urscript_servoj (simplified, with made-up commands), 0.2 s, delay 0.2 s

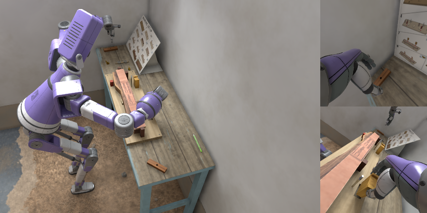R joints 121 54 -88 94 119 -68 -56, 513 -161 909, 0 0 -100, 0 100 0, 42, tips 15 18 124, 24 76 125, 6 76 125, -10 42 56. L joints 101 90 -65 92 54 -86 78, 444 616 930, 0 -1 -100, -26 -96 1, 62, tips 15 -8 124, 24 -85 126, 7 -85 125, -10 -40 66. Torso joints 339. Base. Camera 109 -1254 2107, 28 64 -72, 94 -33 7
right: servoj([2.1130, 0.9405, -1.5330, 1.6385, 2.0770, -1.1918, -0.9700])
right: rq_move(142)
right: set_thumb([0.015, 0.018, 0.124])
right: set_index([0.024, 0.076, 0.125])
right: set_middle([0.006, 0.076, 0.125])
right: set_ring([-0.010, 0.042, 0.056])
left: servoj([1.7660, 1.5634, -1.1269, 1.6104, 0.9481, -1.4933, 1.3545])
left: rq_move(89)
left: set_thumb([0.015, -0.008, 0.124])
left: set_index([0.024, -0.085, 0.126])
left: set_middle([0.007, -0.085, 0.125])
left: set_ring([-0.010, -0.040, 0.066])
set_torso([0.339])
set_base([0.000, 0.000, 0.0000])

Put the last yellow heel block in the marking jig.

right: servoj([2.1126, 0.9401, -1.5331, 1.6376, 2.0774, -1.1920, -0.9705])
right: rq_move(181)
right: set_thumb([0.017, 0.041, 0.119])
right: set_index([0.023, 0.063, 0.123])
right: set_middle([0.006, 0.064, 0.122])
right: set_ring([-0.010, 0.041, 0.056])
left: servoj([1.7161, 1.4619, -1.1909, 1.3685, 0.8930, -1.4876, 1.5363])
left: set_middle([0.007, -0.086, 0.125])
left: set_ring([-0.010, -0.040, 0.065])
